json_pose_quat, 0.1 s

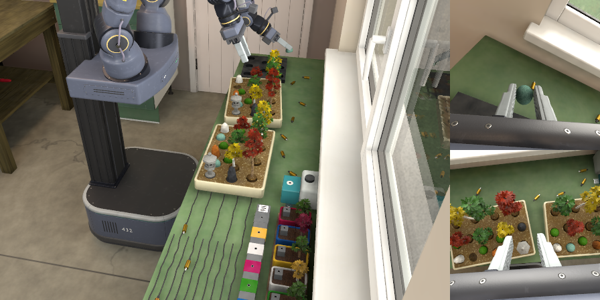R 470 -82 284, 40 0 -91, 0 -100 -1, 37. L 588 389 126, 82 6 -57, 25 -93 26, 27. Base. Camera 675 -1444 917, -16 78 -60, 98 20 1
{"right": {"position": [0.470, -0.082, 0.284], "rotation": [0.002, -0.978, 0.002, -0.207], "gripper": 0.037}, "left": {"position": [0.588, 0.389, 0.126], "rotation": [0.058, 0.870, 0.172, 0.459], "gripper": 0.027}, "base": [0.000, 0.000, 0.000]}

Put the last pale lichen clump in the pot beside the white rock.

{"right": {"position": [0.477, -0.101, 0.280], "rotation": [0.001, -0.976, 0.002, -0.216]}, "left": {"position": [0.550, 0.345, 0.136], "rotation": [0.072, 0.855, 0.183, 0.481], "gripper": 0.025}}
